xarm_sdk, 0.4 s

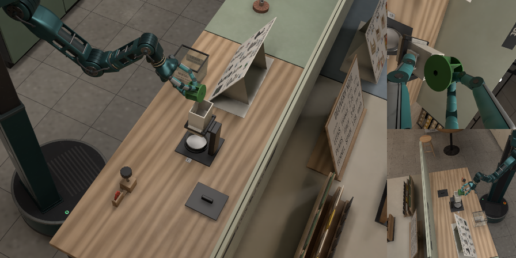R 465 -498 347, 44 -78 -44, 6 -46 88, 52, tips 0 -87 152, 7 4 153, -7 4 152. Base. Camera -347 -1371 1733, 40 42 -81, 77 -64 5
arm.set_servo_cartesian([464.8, -497.7, 346.9, 116.5, -8.7, 24.7])
arm.set_gripper_position(300)
arm.move_thumb(0.0, -87.1, 152.2)
arm.move_index(6.6, 3.8, 152.6)
arm.move_middle(-7.4, 4.3, 152.2)
base.move(0.0, 0.0, 0.0)

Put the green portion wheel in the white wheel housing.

arm.set_servo_cartesian([466.3, -543.2, 341.6, 127.8, 0.3, 23.5])
arm.set_gripper_position(302)
arm.move_thumb(0.0, -86.7, 152.3)
arm.move_index(-6.9, -3.9, 143.8)
arm.move_middle(7.3, -4.6, 142.6)
